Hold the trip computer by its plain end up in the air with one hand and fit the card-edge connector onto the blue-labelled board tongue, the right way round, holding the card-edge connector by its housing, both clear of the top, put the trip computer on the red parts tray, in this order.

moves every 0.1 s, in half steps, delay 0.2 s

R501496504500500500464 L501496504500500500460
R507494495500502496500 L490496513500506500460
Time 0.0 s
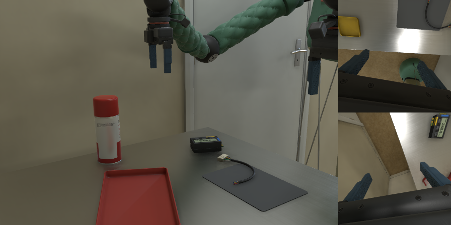C515 R493541534500600500539500408110e541534641 L585543432500600500461500592110e711500430

R514494482505504490500 L473494525500516500460
R521492471507506484500 L459494537500526500465
R525490465507508480500 L449494545500532500500
R527488459508510477500 L444494549498534501500
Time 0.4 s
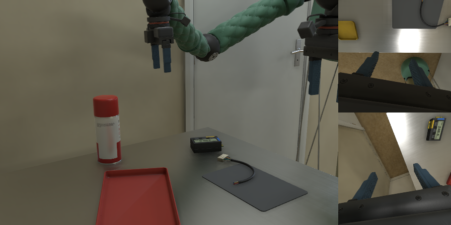C515 R495540531505600503537500407074e541532638 L581543435500600500469500595060e708501431

R530486456508510476500 L443492552498536501500
R532486455506510476500 L443490552500536500500
R533488457506510476500 L443492552500536500500
R532486455506508476500 L444492549500534500500
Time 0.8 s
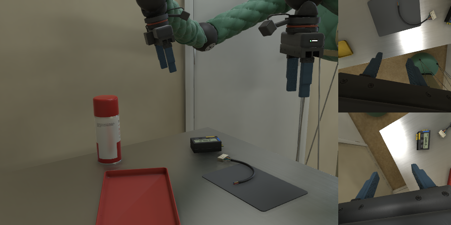C515 R499539522521598507532501405074e537520630 L570542444500600500491500600054e695507432

R530488454506510476500 L443492552501534502500
R533490453505510474500 L443492552501536502500
R533492453505510474500 L444494549498536501500
R534494448503510475500 L443494552498536501500
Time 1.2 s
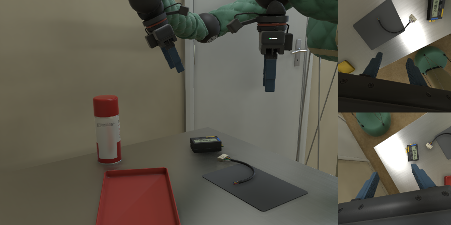C515 R506537510541591510523500403074e538511619 L556541456500600501522499598054e680511435

R534500448504510477500 L443498552500534500500
R533510453503508480500 L446500549500532500500
R528520461502506484500 L449504545500532500500
R522528479502504489500 L462512536501524502500
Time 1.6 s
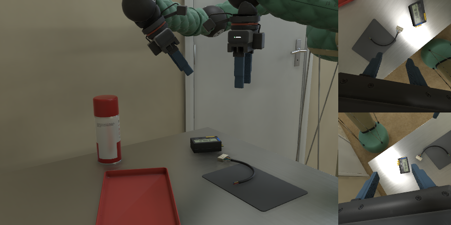C515 R513537498558581510516500401074e543504606 L543541467501600500547500588054e665513439

R515528494 L477524524501514502500
R506518504 L492522512498506501500
R504504505
L501496504
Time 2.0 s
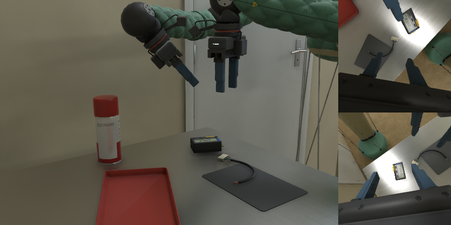C515 R516544493564576509514500401074e549504597 L535546473500600500560499580054e656515443

hold
hold
R504502505 L501500502
R504512505e517484466 L501512502e490518506
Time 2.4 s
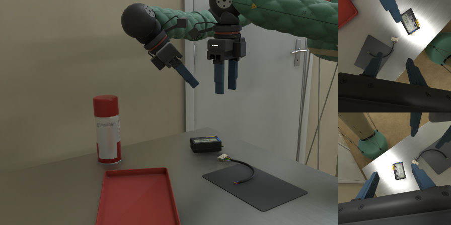C515 R516544493564576509514500401074e549504597 L535546473500600500560500580054e656515444

R506524504e517500466 L501524504e490534506
R503536503e520514462 L501536504e490544506
R503544503e524520461 L501544502e490548506
R504546505e522524464 L501548502e491550505
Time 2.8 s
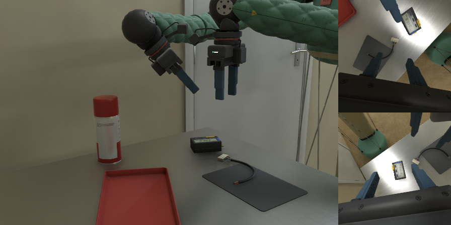C515 R516549493564576509514500401074e548507597 L535551473500600500560500580054e656519444

R505544507e520524464 L501546504e490550506
R504538505e520520464 L501538504e490548506
R504538505e522520464 L501536504e490548506
R506540504e522522464 L501540504e490548506
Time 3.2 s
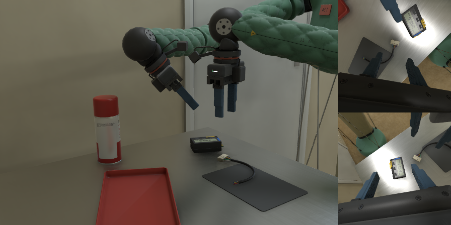C515 R516560493564576509514500401074e549517597 L535562473500600500560500580054e656529444

R506542504e522522464 L501542502e490548506
R504540505e520520464 L501540502e490548506
R504538505e520520464 L501536504e490546506
R504534505e520520464 L501534504e490546506
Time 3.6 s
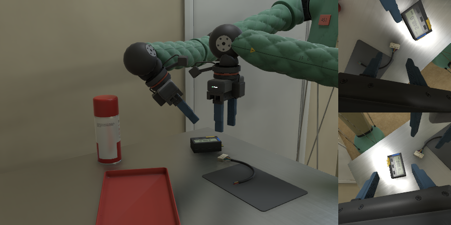C515 R516570493564576509514500401074e549526597 L535572473500600500560500580054e656538444

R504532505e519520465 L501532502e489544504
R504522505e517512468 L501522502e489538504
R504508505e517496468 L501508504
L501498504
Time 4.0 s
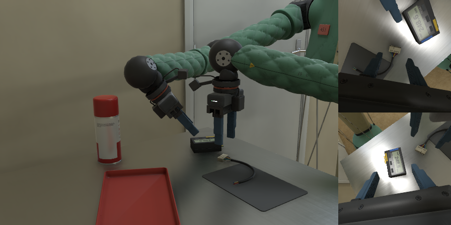C515 R516578493564576509514500401074e549535597 L535580473500600500560500580054e656547444

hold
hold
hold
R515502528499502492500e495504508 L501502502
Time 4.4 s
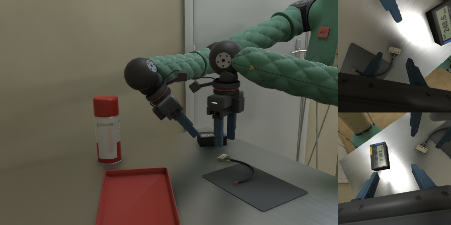C515 R516578493564576509514500401074e548537597 L535580473500600500560500580054e656549444

R525506555501504485500e478528547 L503506501500498500500
R524508562502506484500e481534550 L501506502
R523504549501504487500e489524532 L501504502
R515500528501502491500
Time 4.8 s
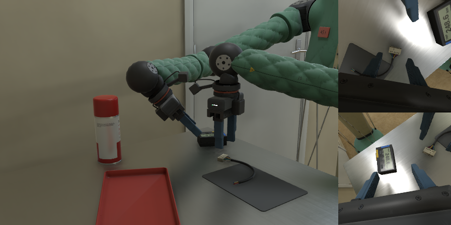C515 R519580500569572508512500401074e544541606 L535582473500600500560500580054e656550444

L504498500
hold
L501498502
hold
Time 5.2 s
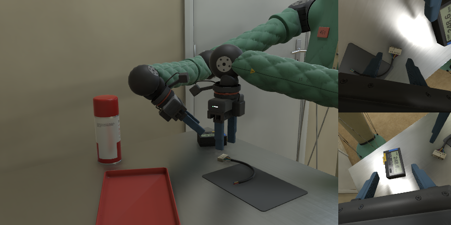C515 R522580505572569508511500401074e542546613 L536583473500600500560500580054e657550444

hold
R502496506 L501494504
R504494505 L502492506
R504494505
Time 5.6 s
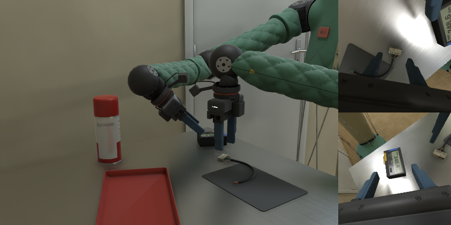C515 R521580505573568508511500401074e542546614 L535583473500600500560500580054e656550444

hold
hold
R506516504e508492477 L501516502
R512534504e504490483 L501534502
R512536504e504488483 L501538502503498501500
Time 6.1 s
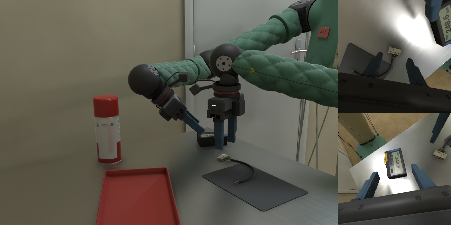C515 R522580505573568508511500401074e541547614 L536582473500600500560500580054e656550444

R510526503e505486481 L501530502
R509520501e511492479 L503520501500500500500
R508514503e512500476 L501514502
R506506504 L501506502
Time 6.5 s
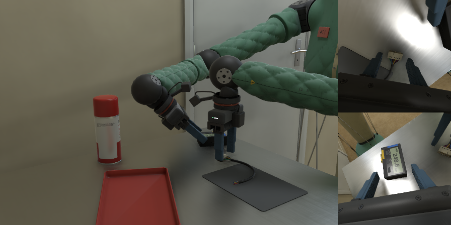C515 R524588505573568508511500401074e540545616 L536590473500600501559499581054e658553444

hold
R501496502500500500460 L501496502500500500460
R503498501500500500460 L501496502500500500460
R503498503500500500460 L501496502500500500460
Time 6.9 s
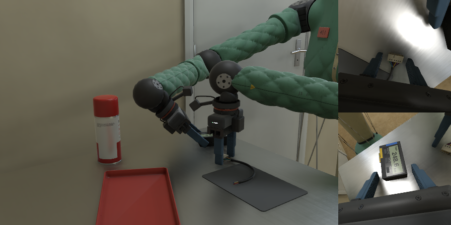C515 R524590505573568508511500401074e540546616 L536593473500600501559499581054e658554445

R503496503498500501460 L503496503498500501460
R501496504498500501460 L501496504498500501490
R501496504500500500490 L501496502500500500490
R501496504499500498490 L501496502500500500490
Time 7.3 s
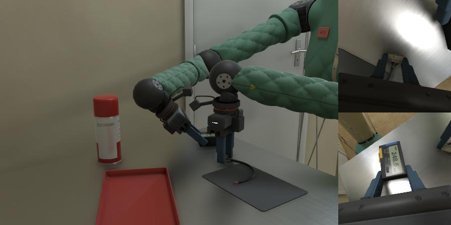C515 R524590505573568508511500401049e540546616 L535593473500600501559499581032e658554445

R503496503500500500490
hold
hold
hold
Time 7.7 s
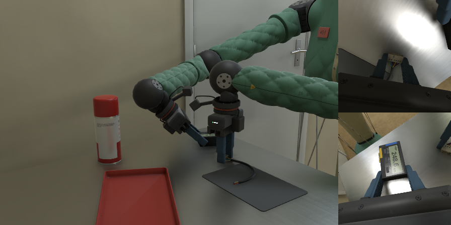C515 R524590505573568507511499401049e540546616 L536593473500600500559500581032e658554445

hold
R501496502
hold
hold
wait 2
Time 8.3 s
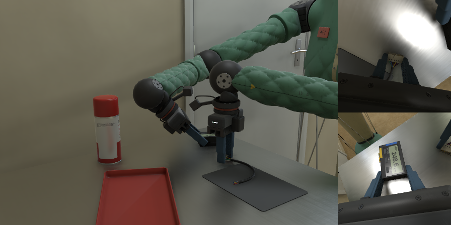C515 R524590505572569508511500401049e540546616 L536593473500600500559500581032e658554445

hold
hold
R503496503
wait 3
R498464501499502498500e505474479 L504468505500498500500
R496434495499508498500e493450481 L505438509500496500500
R485422482500520500500e494448479 L513420516500486500500
R478432470500530500500e504464471 L523422526500474500500e490470491
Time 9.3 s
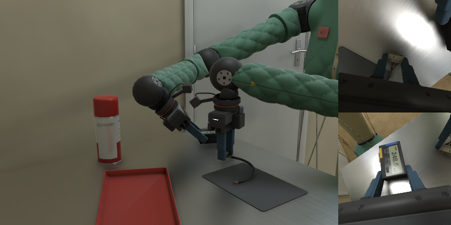C515 R524585505573568506509500400049e539545616 L536589473500600501558500581032e658553444

R473440463500532500500 L527432530500468500500e496458484
R473450463500532500500 L526438529499468498500e496452484
R477460468498530501500 L519450527501474497500e491456488
R482462475498526501500 L509454524500478500500
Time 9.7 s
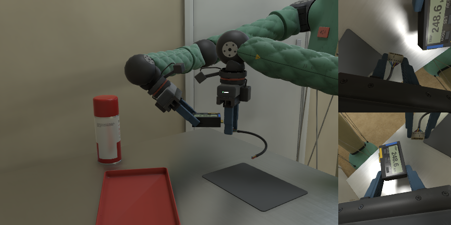C515 R519573499573568494491500400049e536536617 L540575477499600500544500590032e658546441

R494472483499516498500 L495470519500488500500
R502480489499510498500 L482486515500496500500e469486508
R504490494 L486496508
R503494501498502501500 L494494502
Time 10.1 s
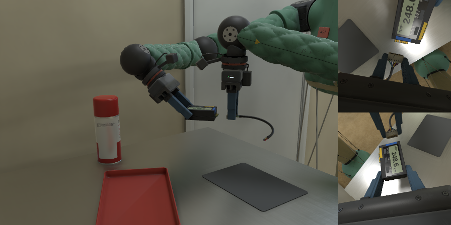C515 R515566492571568480473500404049e536533616 L541566482500600500530500596032e657539439

hold
hold
hold
R501496504
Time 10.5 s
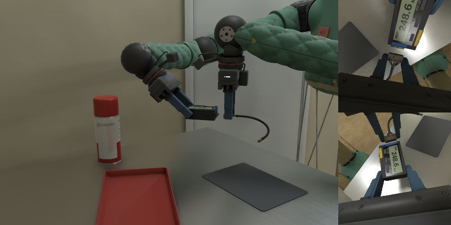C515 R516565491570568478471499404049e536533617 L539566483500600500529500596032e655536439

hold
hold
L495496504
L489496504
L489496504
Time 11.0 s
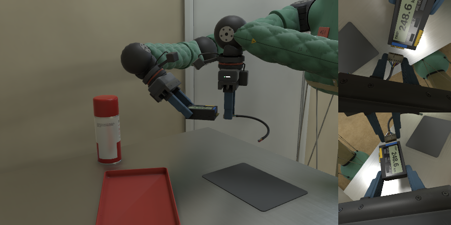C515 R516565491570568478471499404049e536533617 L539566483500600500529500596032e655536439

L493496505501500502500
L498496505
hold
hold
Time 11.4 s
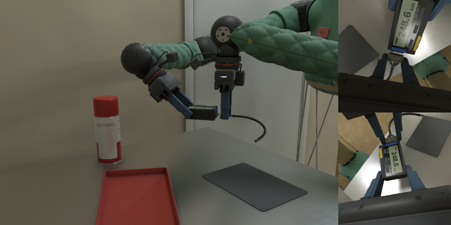C515 R516565491570568478471499404049e536533617 L537566483499600500529500596032e653537440

L498494505498500501500
L493494505
L493496505
L495496504
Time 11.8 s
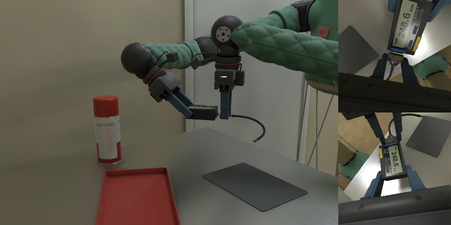C515 R516565491570568478471499404049e536533617 L537566483499600500529500596032e653537440

L495496504
L493496505
L490494506
L486494508
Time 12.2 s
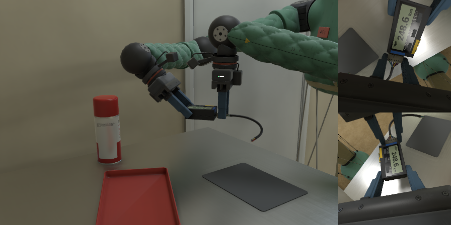C515 R515565491570568478471499404049e536533617 L535566484499600500529500596032e652537441

L484496508
L487496509
L487494509
L486494508
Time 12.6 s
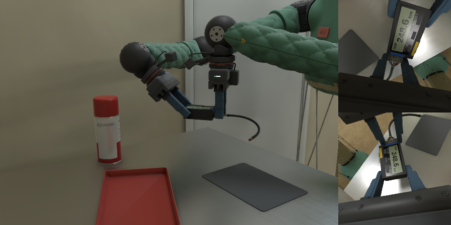C515 R514565492569569478470499405049e535533617 L533566484500600500529500596032e649537442

R515496499
hold
hold
hold
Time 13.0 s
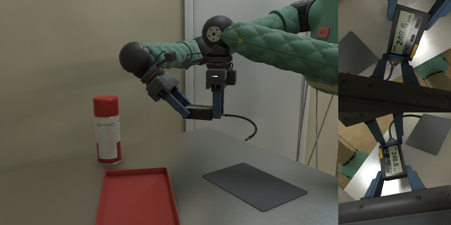C515 R514565492569569478470500405049e535532617 L532566484500600499529500596032e648537443

L498496505
L503496503
L509496501
L513496499
L509496501
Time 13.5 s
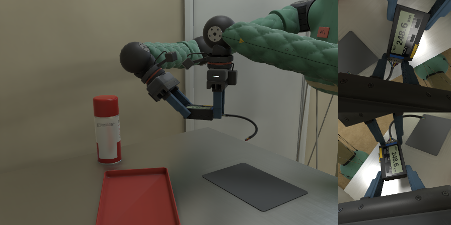C515 R515565492569569478470499405049e535533617 L533566484500600499529501596032e649537442

hold
L501496504499500498500
hold
hold
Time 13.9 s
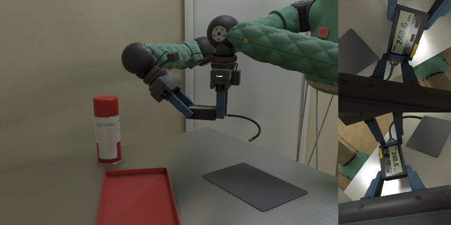C515 R516565491570568478471499404049e536533617 L534566484499600500529501596032e651537441

hold
L503496503500500500523
hold
hold
hold
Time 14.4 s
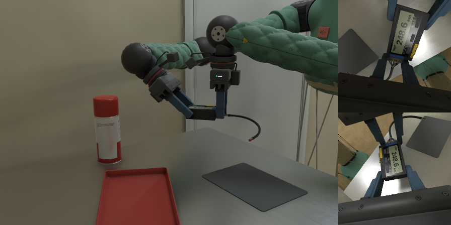C515 R516565491570568478471499404049e536533617 L534566484499600500529500596032e651537441

L501496502
hold
hold
L503492503
R503496503 L509468501e495482498
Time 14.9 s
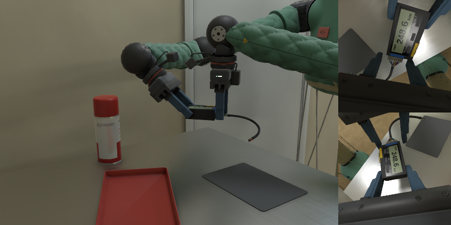C515 R516565491570568478471499404049e536533617 L534566484499600500529500596055e651537441

R503496503499500498500 L513448499498500501500e499450487
L515462494e503464490
R503498501500502500500 L514488492e505490496
R505506492500512500500 L509502496
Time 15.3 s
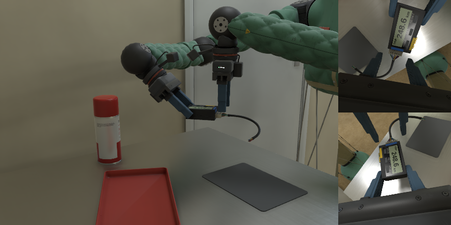C515 R516565491570568478471500404049e536533617 L536559483499600499529501596055e652531440

R505514481500522500500
R503518473499530498500
R500518468499536498500
R493518464500538500500 L501496504
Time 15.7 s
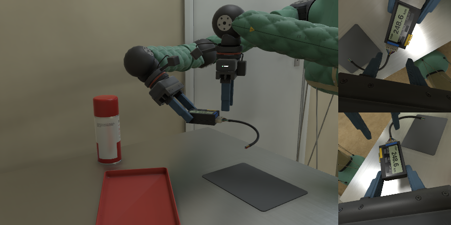C515 R516568488567568470460500408049e536535619 L538559482499600499529501596055e654529438

R485512461498538501500e508506486
R479506457498538501500e510500481
R475502456500538500500
R469500454500538500500
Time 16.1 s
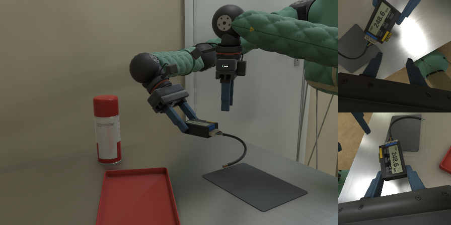C515 R514572479556568453436500424049e535539621 L538559482499600499529501596055e654529438

R466500455498538501500
R462498452498538501500
R462496451498538501500
R462492451500540500500
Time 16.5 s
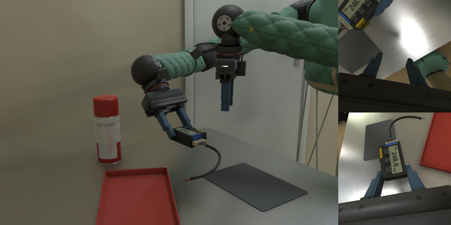C515 R506574468541568439417501445049e537539619 L538559482499600499529501596055e654529438

R459494454500540500500
R458494452499538503500e528476438
R459496454499538503500
R459496456498540501500
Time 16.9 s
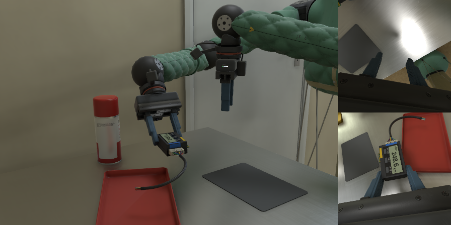C515 R498574458525568431405501468049e539537612 L538559482499600499529501596055e654529438

R460502458500538500500
R463510461501536502500
R468516467501532502500
R481526484499520503500
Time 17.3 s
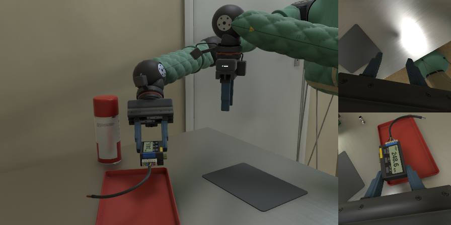C515 R488575446502568427400501499049e543532602 L538559482499600499529501596055e654529438

R495530498
R500516506498502501500
L500496504
R503492507 L501496504
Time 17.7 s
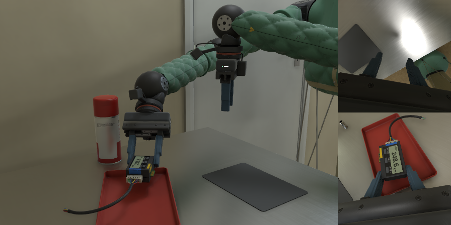C515 R484583441492568427401501511049e549532594 L538559482499600499529501596055e653529438

hold
hold
hold
hold
